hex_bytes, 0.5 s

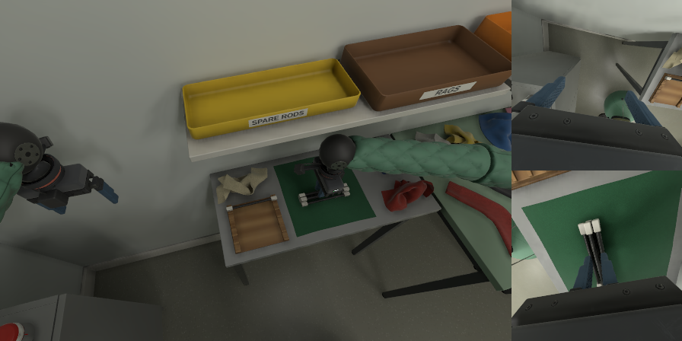R 189 695 350, 0 100 0, -24 0 97, 16. L -409 509 230, 0 100 0, 98 0 21, 110. Base. Camera 748, -2 85 52, 100 3 0

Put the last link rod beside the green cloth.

C348857ED800800800D9E8027FB804800800800000800800800
